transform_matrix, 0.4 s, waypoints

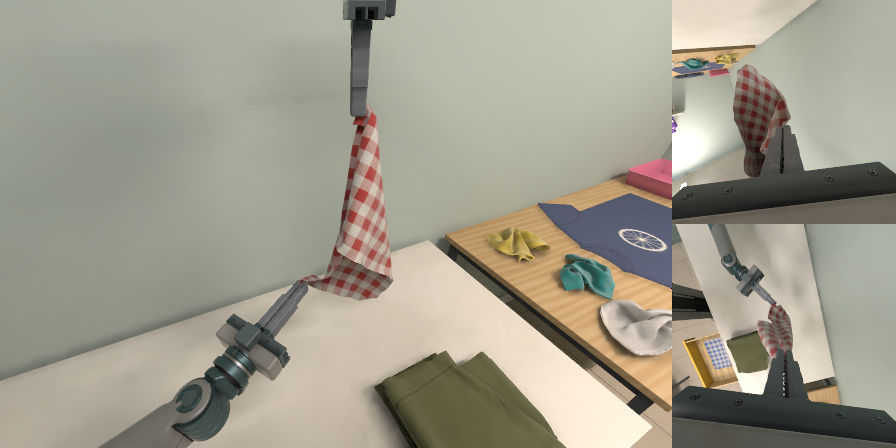R 645 -129 1430, 0 0 -100, 99 -13 0, 3. L 592 -9 1084, 74 -66 16, 66 75 4, 2. Base. Head -9 34. Camera 144 -13 1549, 82 -13 -56, -16 -99 0
right matrix: 0.129 0.992 -0.003 0.645 0.992 -0.129 -0.003 -0.129 -0.003 -0.002 -1.000 1.430; gripper: 0.003
left matrix: 0.144 0.660 0.737 0.592 -0.080 0.750 -0.656 -0.009 -0.986 0.035 0.161 1.084; gripper: 0.002
base: 0.000 0.000 0.000
head: -0.157 0.594

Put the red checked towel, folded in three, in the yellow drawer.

right matrix: -0.208 0.978 -0.003 0.650 0.978 0.208 0.000 -0.160 0.001 -0.003 -1.000 1.410; gripper: 0.006
left matrix: -0.002 0.820 0.572 0.585 0.036 0.572 -0.820 0.015 -0.999 0.019 -0.031 1.119; gripper: 0.000
head: -0.157 0.596
